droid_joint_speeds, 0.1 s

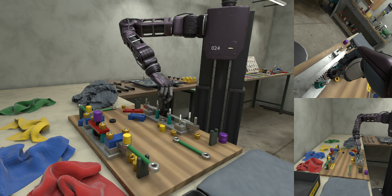R joints 91 76 -123 125 94 -31 -38, 338 -191 124, 0 0 -100, 26 97 0, 8, tips 12 28 105, 21 48 106, 5 50 105, -9 35 47, -18 35 43. Torso joints 730. Base. Camera 1037 41 319, -88 -39 -25, -41 91 3

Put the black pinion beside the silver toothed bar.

[-0.04, -0.04, -0.01, -0.03, -0.02, 0.05, 0.00, 1.00, 0.000, 0.000, 0.000, 0.000, 0.000, 0.000, 0.000, 0.000, 0.000, 0.000, 0.000, 0.000, 0.000, 0.000, 0.000, 0.000, 0.000, 0.000, 0.00]
